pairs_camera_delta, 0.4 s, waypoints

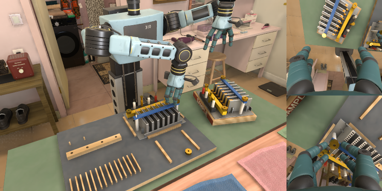R 134 14 854, -4 81 58, -43 51 -74, 31, tips 18 -23 131, 19 24 132, -19 23 131, -19 -23 131. L 353 -235 896, 3 83 56, -85 32 -43, 112, tips 19 66 131, 19 -66 131, -19 -66 131, -19 66 131. Base. Camera 607, -3 -83 -56

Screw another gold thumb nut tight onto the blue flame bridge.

R: position x=+1 y=+10 z=-14 rotation rx=-1.9 ry=-50.9 rz=-33.8 grip=+1 thumb thumb_x=+0 thumb_y=+0 thumb_z=+0 index index_x=+0 index_y=+0 index_z=+0 middle middle_x=+0 middle_y=+0 middle_z=+0 ring ring_x=+0 ring_y=+1 ring_z=+0 | L: position x=+0 y=+0 z=+0 rotation rx=+0.0 ry=+0.0 rz=+0.0
